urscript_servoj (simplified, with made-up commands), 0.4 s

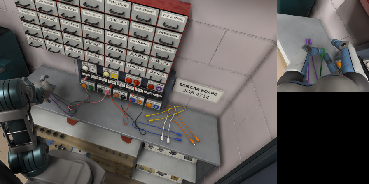R joints -96 58 9 137 8 -25 98, 457 432 853, 75 42 -50, 49 -87 0, 7, tips 0 -13 156, 50 0 165, 0 13 157, -102 0 154. Torso joints 438. Base. Camera -147 -232 1644, 70 12 -70, 30 -94 14
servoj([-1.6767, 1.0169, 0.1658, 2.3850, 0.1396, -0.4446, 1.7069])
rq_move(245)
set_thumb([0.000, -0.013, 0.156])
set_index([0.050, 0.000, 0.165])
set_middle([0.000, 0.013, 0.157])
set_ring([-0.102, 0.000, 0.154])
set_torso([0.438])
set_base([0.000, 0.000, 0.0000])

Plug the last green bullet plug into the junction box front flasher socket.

servoj([-1.5976, 1.0225, 0.1582, 2.3559, 0.0882, -0.3859, 1.6536])
rq_move(255)
set_thumb([0.000, 0.013, 0.139])
set_middle([0.000, -0.029, 0.120])
set_base([0.000, 0.000, 0.0001])
